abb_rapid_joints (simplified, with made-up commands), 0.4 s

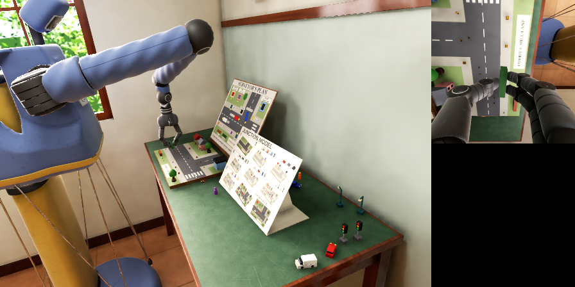R joints 104 3 -113 120 -62 1 23, 499 147 139, -2 4 -100, -100 -3 2, 10, tips 0 -17 176, 15 15 178, -15 14 178. Torso joints 777. Base. Camera 384 -1256 702, 23 89 -39, 95 -29 -10
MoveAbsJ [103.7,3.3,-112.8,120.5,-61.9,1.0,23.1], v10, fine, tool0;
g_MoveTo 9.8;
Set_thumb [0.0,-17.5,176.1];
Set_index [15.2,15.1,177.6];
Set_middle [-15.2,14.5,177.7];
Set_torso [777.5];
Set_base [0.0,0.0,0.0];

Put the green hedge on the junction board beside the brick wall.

MoveAbsJ [98.7,-4.9,-114.8,119.1,-60.4,-5.6,25.6], v300, fine, tool0;
g_MoveTo 0.0;
Set_thumb [0.0,-11.5,173.9];
Set_index [15.2,10.2,175.9];
Set_middle [-15.2,8.9,175.7];
